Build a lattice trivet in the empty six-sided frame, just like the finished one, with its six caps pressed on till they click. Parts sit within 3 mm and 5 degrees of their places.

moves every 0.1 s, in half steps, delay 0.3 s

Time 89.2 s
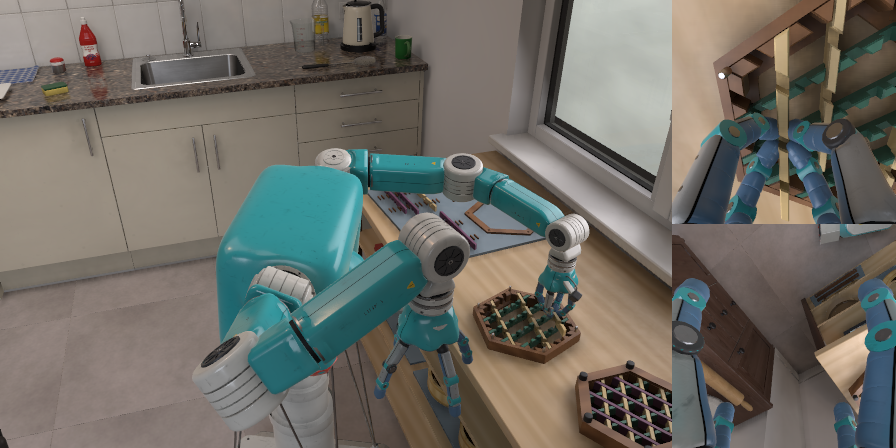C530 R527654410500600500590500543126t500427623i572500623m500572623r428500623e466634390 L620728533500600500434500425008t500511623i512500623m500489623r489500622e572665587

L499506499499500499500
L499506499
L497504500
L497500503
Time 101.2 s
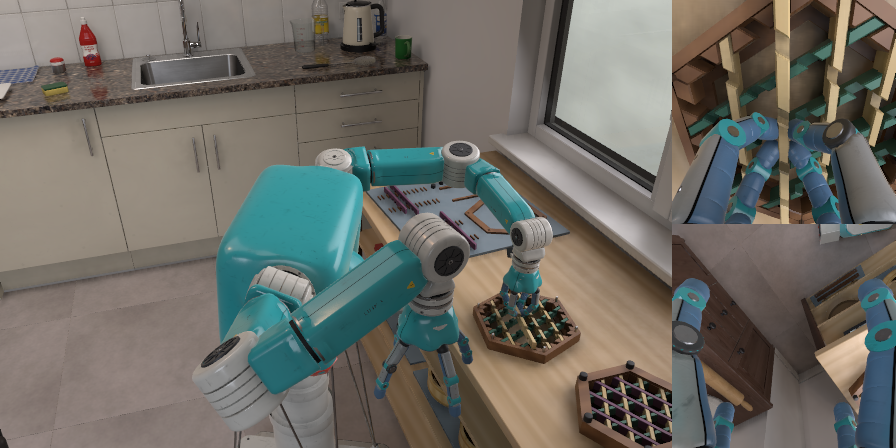C530 R527654411500600500590500543126t500427623i572500623m500572623r428500623e466635390 L601730538498600503565499576009t500511623i512500622m500488623r489500622e573663601

L498500496
L499504499497500500500
L499504501496500499500
L499500504496500499500
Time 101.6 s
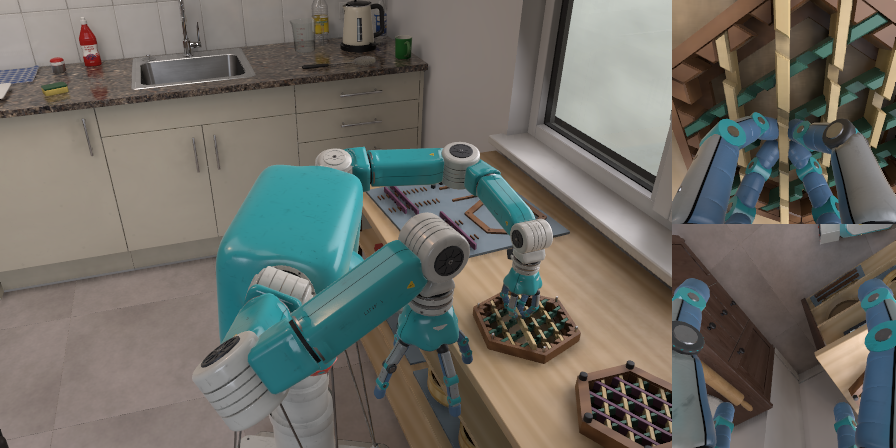C530 R527654410500600500590500543126t500427623i572500623m500572623r428500623e466635390 L601731537498600503565499576009t500511623i512500622m500488623r489500622e573664600

hold
hold
hold
Lt500494497i491500496m501509496r508500496
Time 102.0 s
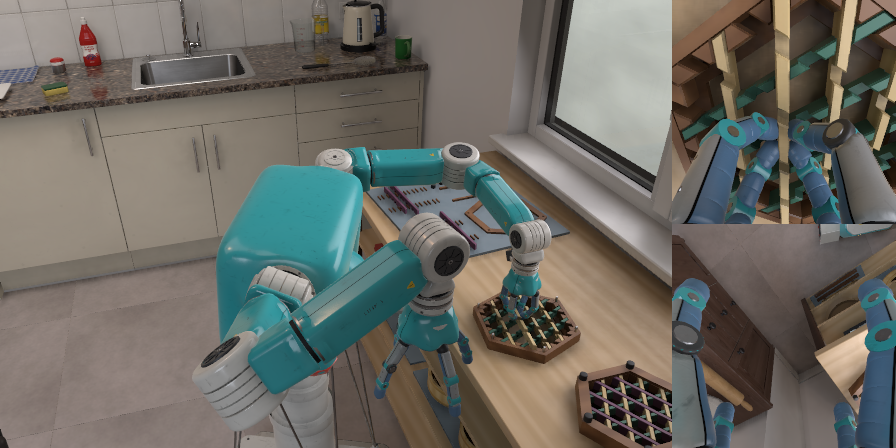C530 R527654411500600500590500543126t500427623i572500623m500572623r428500623e466635390 L601732537499600501565500576009t500511623i512500622m500488623r489500622e573665602

Lt500501500i499500500m500501500r501500500
Lt500502500i501500500m500499500r499500500
Lt500502500i502500500m500498500r498500500
Lt500503499i503500499m500497499r497500499
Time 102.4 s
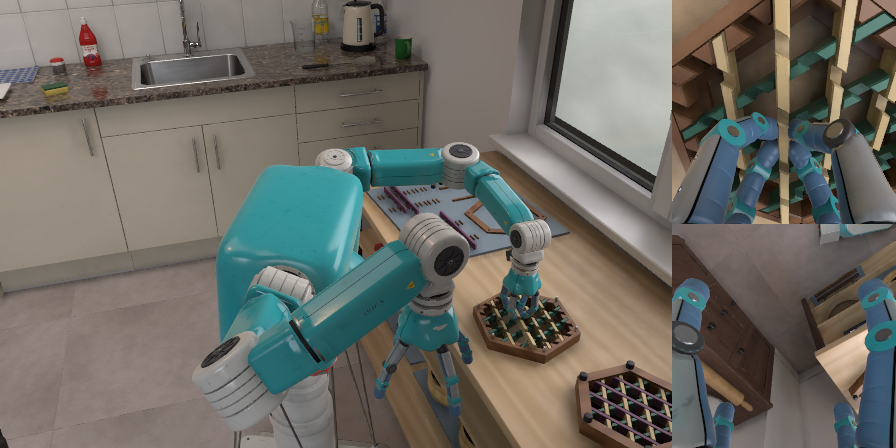C530 R527654411500600500590500543126t500427623i572500623m500572623r428500623e466635390 L601732537499600501565500576010t500512623i513500623m500488623r488500623e573665602

Lt500506500i506500500m500494500r494500500
Lt500506500i507500500m500494500r493500500
Li504500500m500496500r495500500
Lr498500500
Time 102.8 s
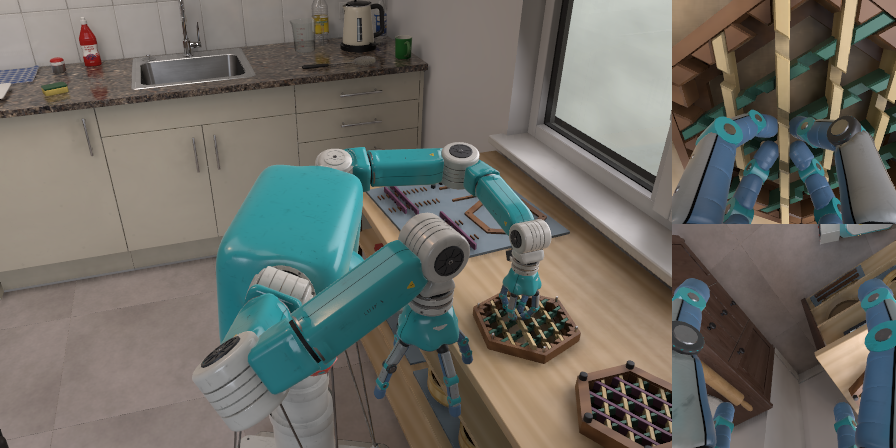C530 R527654411500600500590500543126t500427623i572500623m500572623r428500623e466635390 L601732537499600501565500576018t500516623i516500623m500484623r485500623e573665602

hold
hold
hold
L497480500
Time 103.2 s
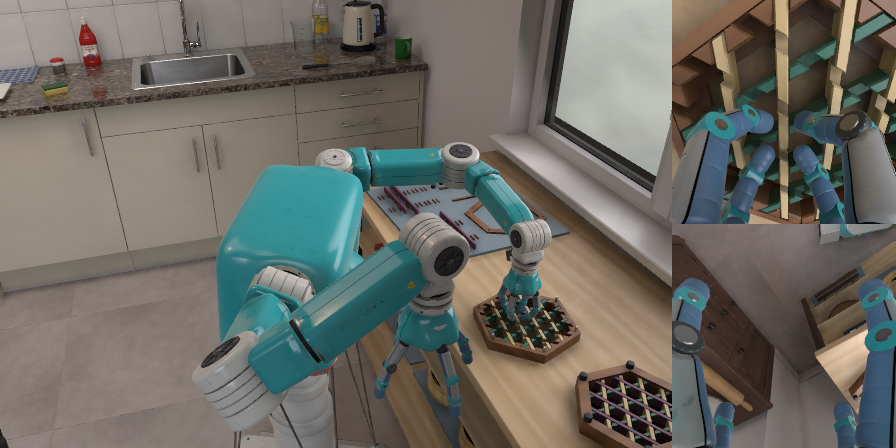C530 R527654411500600500590500543126t500427623i572500623m500572623r428500623e466635390 L601732537499600501565500576026t500520623i520500623m500480623r480500623e573665602

L497462503
L494454513
L489458527
L483472552500496500500
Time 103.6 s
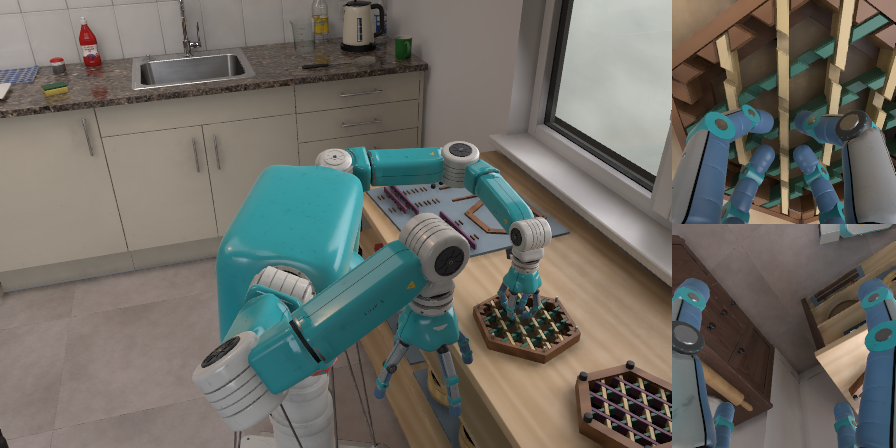C530 R527654410500600500590500543126t500427623i572500623m500572623r428500623e466635390 L601727538499600501565500576026t500520623i520500623m500480623r480500623e573663603

L474488574
L465496598500496500500
L462498614500494500500
L458498621500494500500e455480613
